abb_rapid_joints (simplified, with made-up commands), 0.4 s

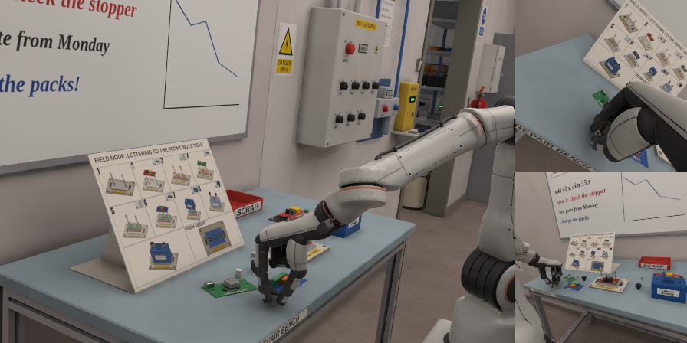R joints -57 -3 118 -61 59 67, 428 366 30, 5 -1 -100, 100 0 5, 4, tips 21 49 176, 34 74 178, 9 76 177, -14 59 84, -31 57 76. Torso joints 358. Base. Camera -67 1358 513, 48 -85 -21, -85 -51 10
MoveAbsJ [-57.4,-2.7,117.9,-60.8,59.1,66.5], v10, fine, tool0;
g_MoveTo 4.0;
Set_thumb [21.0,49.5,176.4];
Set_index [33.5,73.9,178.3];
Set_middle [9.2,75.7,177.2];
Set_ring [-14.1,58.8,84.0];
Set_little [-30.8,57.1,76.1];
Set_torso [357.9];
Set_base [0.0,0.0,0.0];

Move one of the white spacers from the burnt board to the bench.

MoveAbsJ [-57.3,-2.6,118.6,-60.8,58.0,67.6], v20, fine, tool0;
g_MoveTo 0.0;
Set_thumb [21.0,53.3,175.5];
Set_index [33.6,72.8,177.2];
Set_middle [8.9,73.9,176.6];
Set_ring [-14.2,58.8,85.0];
Set_little [-29.8,57.2,76.6];
